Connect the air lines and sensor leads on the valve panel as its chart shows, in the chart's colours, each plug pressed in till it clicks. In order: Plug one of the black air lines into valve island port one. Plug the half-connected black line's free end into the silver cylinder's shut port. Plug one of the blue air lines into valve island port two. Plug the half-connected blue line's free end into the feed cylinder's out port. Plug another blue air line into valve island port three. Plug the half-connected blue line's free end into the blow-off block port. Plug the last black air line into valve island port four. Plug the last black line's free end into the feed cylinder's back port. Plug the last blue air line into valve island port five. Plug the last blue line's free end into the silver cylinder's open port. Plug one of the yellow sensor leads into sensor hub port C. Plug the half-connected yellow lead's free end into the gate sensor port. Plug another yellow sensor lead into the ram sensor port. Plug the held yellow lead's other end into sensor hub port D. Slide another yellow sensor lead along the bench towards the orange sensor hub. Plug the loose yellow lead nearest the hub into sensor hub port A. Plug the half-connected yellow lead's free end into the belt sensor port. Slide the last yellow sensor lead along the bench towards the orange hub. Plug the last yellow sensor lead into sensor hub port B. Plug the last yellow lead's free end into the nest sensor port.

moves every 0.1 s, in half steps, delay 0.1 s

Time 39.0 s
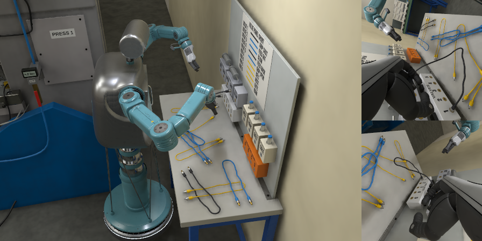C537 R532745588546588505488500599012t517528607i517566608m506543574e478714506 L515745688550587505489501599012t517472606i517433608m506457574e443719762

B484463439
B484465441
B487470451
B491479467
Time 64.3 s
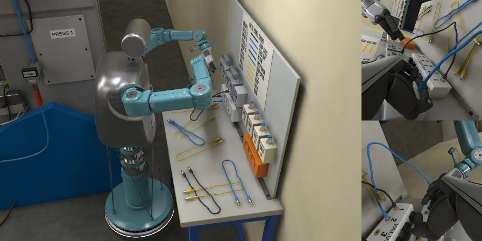C537 R531748668554584511480499598011t517528607i517566608m507543574e515710569 L540759711545589504489501599002t519466606i519443608m507455562e454725761

R449482418498508508500
R457488430498508506500e484482441
R474492459498504504500
hold
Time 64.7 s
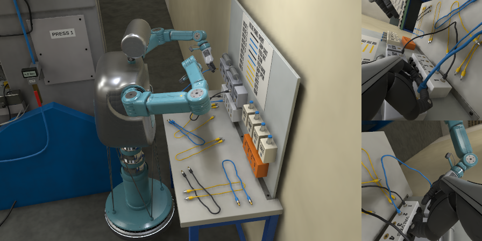C537 R521744652551586508486499599011t517528607i517566608m507543574e512706555 L540759711545589504489501599002t519466606i519443608m507455562e454725761

hold
hold
hold
L508500494502502504500
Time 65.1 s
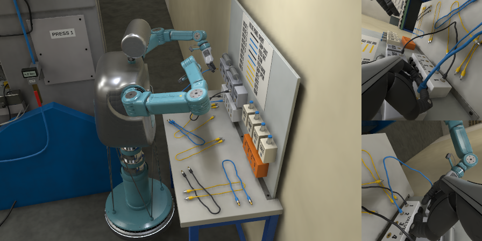C537 R520744652550586507486500599011t517528607i517566608m507543574e512706554 L540759711545589504489500599002t519466606i519443608m507455562e454725761

L516502489502502508500
L518502491
L516502499
L514500503
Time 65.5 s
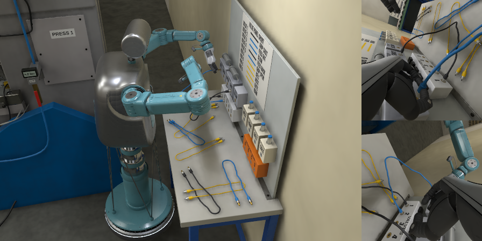C537 R521744652550586507486500599011t517528607i517566608m507543574e512706554 L543759710542591505490499600002t519466606i519443608m507455562e459725759

L514500503
L510500500
Lt500492497i501509495m500500501
Lt501490496i502511494
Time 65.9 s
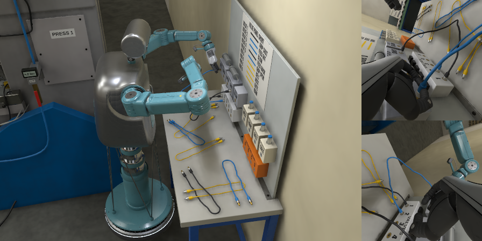C537 R520744652550586507486500599011t517528607i517566608m507543574e512706554 L545759710541591505490499600002t519466606i519443607m507455562e461725758

L504500502t501488494i502512492
Lt501486493i502514491
Lt501484492i500515490
L502500498498502500500t501483491i500516489
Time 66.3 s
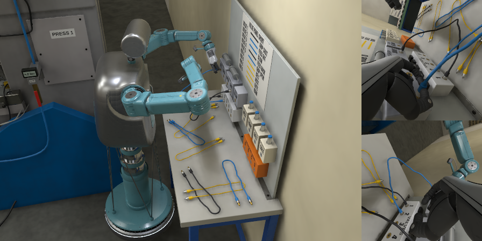C537 R520744652550586507486500599011t517528607i517566608m507543574e512706554 L545759710542591505490499600002t519466606i520443607m507455563e461725758

L506498502498506500500
L510498506
L516498507
L522498509
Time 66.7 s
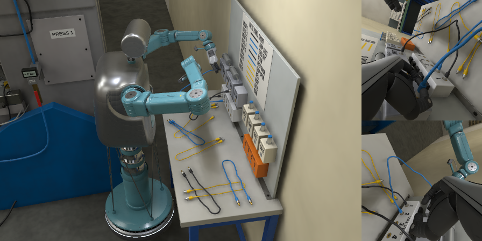C537 R520744652550586507486500599011t517528607i517566608m507543574e512706554 L545759710541591502493500600001t519465605i519443608m507455563e462725757

L526500511500500498500
L524498513
L518498513
L506498508
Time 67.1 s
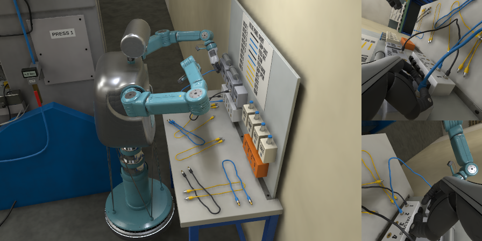C537 R520744652550586507486500599011t517528607i517566608m507543574e512706554 L547759711541591502494500600001t520464605i519442608m507455563e464726756

L494498500
L492498498
hold
hold
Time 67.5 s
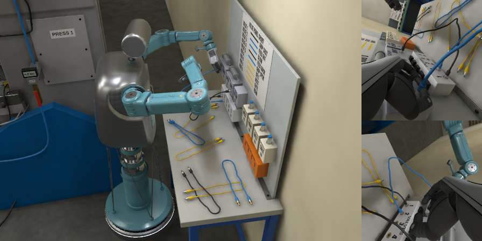C537 R521744652550587507486500599011t517528607i517566608m507543574e512706554 L547759711542591503493500600001t519464605i519442608m507455563e462726757

R507500476500500502500 L498498500t501486492i502515491
R518502451 L498496500t501494497i501507497
R527504429500500502500 L486478497t500501500i499500500
R531504419500500502500 L468458495t500501500i499499500
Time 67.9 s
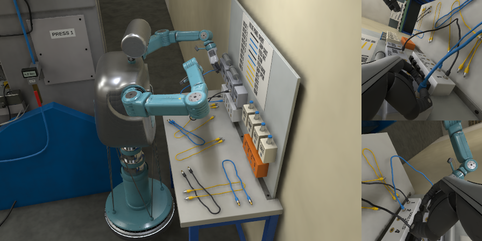C537 R523744645549587507486500599011t517528607i517566608m507543574e511707549 L547759710542591503493500600002t519465606i519442609m507455563e462726757

R531502415498500504500 L446446492500498498500t500501500i500499499
R529502415 L430450487500496498500t500505501i500494500m500501503
R529504425e462508441 L421462485500494496500t499506500i499493499m500502507
R524504439500500502500 L417476483500492494500t499505500m500502507
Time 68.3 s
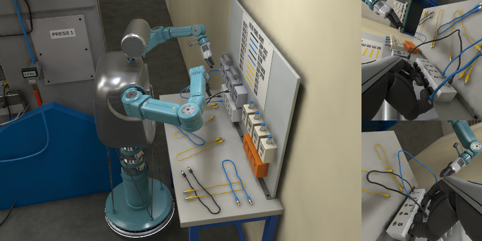C537 R529745628547588507485500599011t517528607i517566608m507543574e503711533 L535749709543590504491500600006t519468606i519438608m507455565e455722761

R513502464 L421486483500492496500i499497500m500500506
R504500488 L434490486500494496500m500500505
L464494493500496498500
L488498498
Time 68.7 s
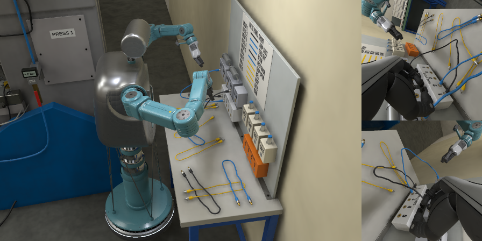C537 R532745622547588507485500599011t517528607i517566608m507543574e499712526 L520745706547588507486500599011t518472606i518434608m507457573e442721766

L500500500
hold
hold
B496499500
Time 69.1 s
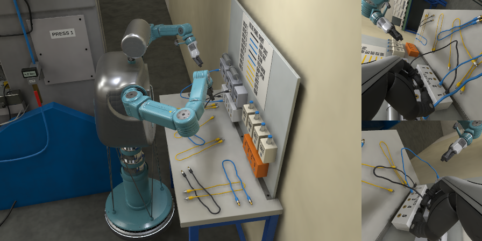C537 R532745622547588507485500599011t517528607i517566608m507543574e499712526 L520745705547588507485500599011t518472606i518434608m507457574e441721766

B484496501
B469492502
B457488503
B452487503
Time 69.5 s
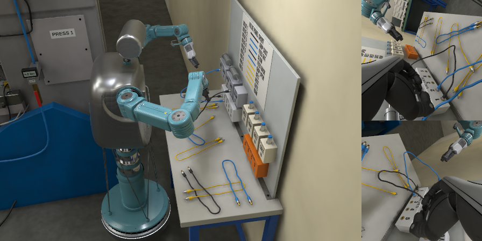C537 R524746619546588507485500599011t517528607i517566608m507543574e493712524 L511746703546588507485500599011t518472606i518434608m507457574e434721763

B455488503
B465491502
B481495501
hold
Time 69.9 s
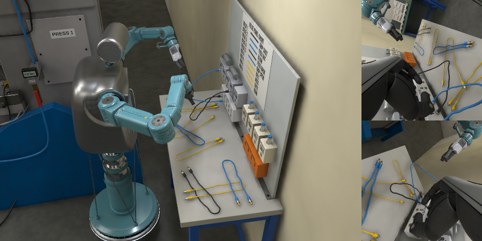C537 R506745612547588508484500599011t517528607i517566608m507543574e476712516 L493745695547588507484500599011t518472606i518434608m507457574e415721756

hold
hold
hold
hold
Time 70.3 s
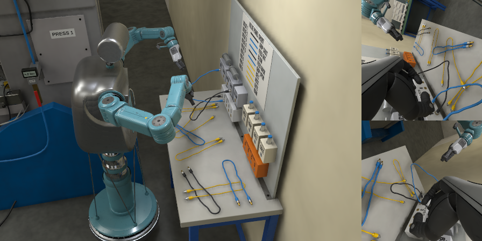C537 R507745612546588507484500599011t517528607i517566608m507543574e475712516 L494746696546588507484500599011t518472606i518434608m507457574e414721755

hold
hold
R517500471 L511502470500480500500t499506500i499495500
R534498439 L520506439500460502500t498509500i498489500
